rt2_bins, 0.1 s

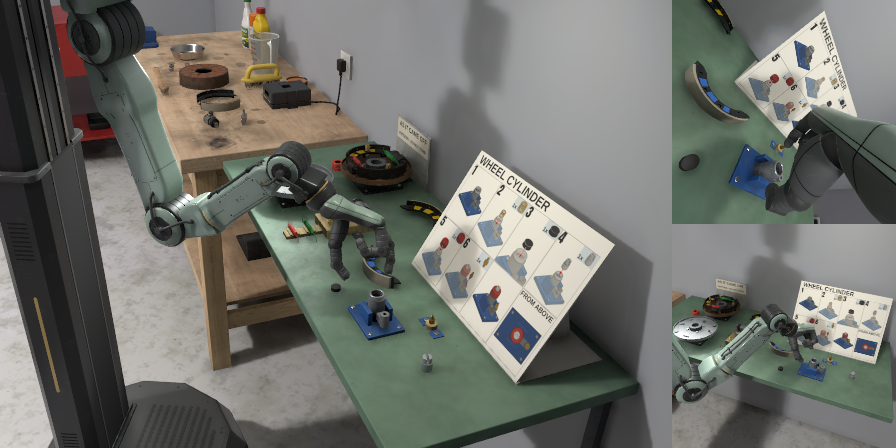R 606 -179 983, 17 -37 -91, 97 23 9, 44, tips 20 14 145, 20 102 149, 8 52 90, -13 48 80. Base. Camera 601 -1313 1728, -4 87 -49, 100 6 2

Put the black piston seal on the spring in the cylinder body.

0 125 131 125 129 128 130 185 129 129 127 129 126 124 128 128 128 128 128 128 128 128 128
